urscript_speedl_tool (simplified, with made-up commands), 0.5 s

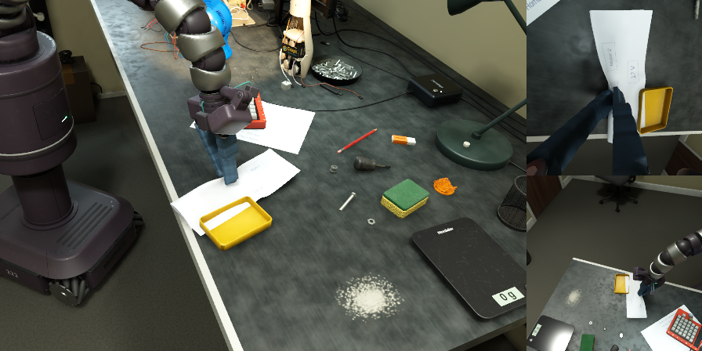R -20 687 795, 20 96 -18, 70 -26 -67, 1. Camera 713, 5 65 76, 100 -8 0

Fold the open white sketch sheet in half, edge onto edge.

speedl(in_tool([0.000, -0.002, -0.001, -0.11, 0.00, 0.00]), a=5)
rq_move(255)
